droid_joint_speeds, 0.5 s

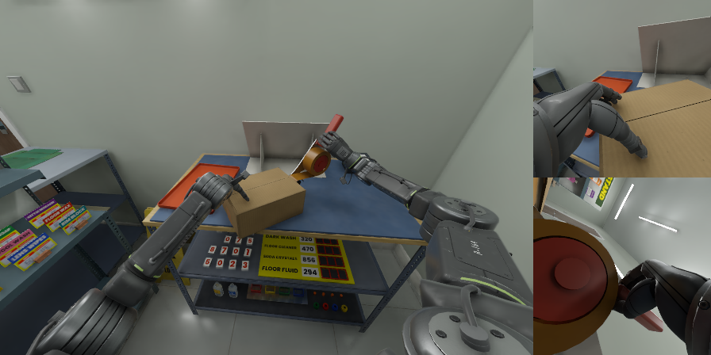R joints 60 73 -68 56 39 55 -7, 623 -552 1095, 99 -13 8, 5 78 62, 17, tips 14 23 104, 17 51 105, 4 53 105, -10 54 101, -24 53 91. L joints 64 -7 -57 73 19 -65 81, 616 -194 989, 17 -58 -80, -98 -10 -14, 81, tips 16 11 102, 18 -90 104, 4 -89 105, -10 -90 102, -24 -88 86. Torso joints 677. Base. Head -28 33. Camera 132 -46 1367, 74 -39 -55, -47 -88 0

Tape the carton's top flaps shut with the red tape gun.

[0.40, 0.19, -0.06, 0.56, -0.85, -0.47, 0.00, 0.98, 0.001, -0.002, 0.001, 0.001, -0.003, -0.001, 0.001, -0.003, -0.001, 0.000, -0.002, 0.000, -0.001, -0.003, 0.000, 0.00, 0.00, 0.00, -0.01, 0.00, 0.00, 0.00, 0.09, 0.000, 0.000, 0.000, 0.000, 0.000, 0.000, 0.000, 0.000, 0.000, 0.000, 0.000, 0.000, 0.000, 0.000, 0.000, 0.000, 0.000, 0.000, 0.000, 0.00, 0.00]
